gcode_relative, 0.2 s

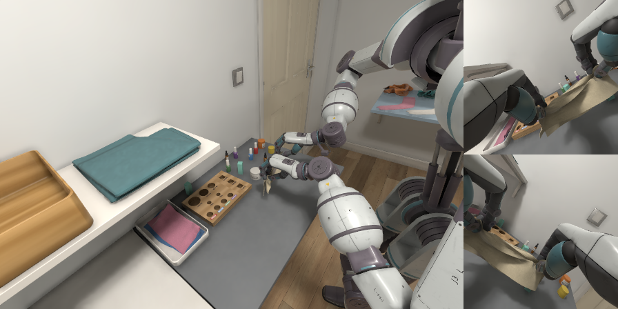R 417 -267 145, 51 -8 -86, 85 -14 51, 0, tips 21 50 152, 25 70 154, 6 68 154. L 450 -98 147, 49 -18 -85, -80 28 -53, 0, tips 20 -48 152, 31 -65 155, 6 -66 152. Base. Camera 355 606 755, 28 -78 -57, -96 -27 -9

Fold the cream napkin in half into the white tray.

T1 G91 G1 X18.3 Y24.2 Z1.1 A-0.4 B-1.3 C1.6 S0.0
T2 G91 G1 X11.5 Y24.8 Z1.6 A-0.2 B-0.7 C1.7 S0.0
